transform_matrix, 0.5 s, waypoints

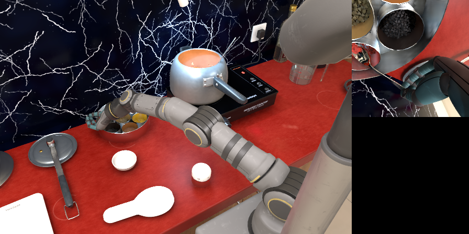R 725 290 88, 92 36 -16, -35 55 -76, 0, tips 13 35 103, 18 45 105, 3 45 105. Camera -167 443 810, 66 -38 -65, -50 -86 0
matrix: 0.179 -0.350 0.919 0.725 -0.752 0.554 0.357 0.290 -0.635 -0.755 -0.164 0.088; gripper: 0.000; thumb: 0.013 0.035 0.103; index: 0.018 0.045 0.105; middle: 0.003 0.045 0.105

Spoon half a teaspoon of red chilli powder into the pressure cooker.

matrix: 0.233 -0.231 0.945 0.725 -0.874 0.377 0.307 0.291 -0.427 -0.897 -0.114 0.076; thumb: 0.015 0.045 0.099; index: 0.017 0.039 0.102; middle: 0.004 0.041 0.103
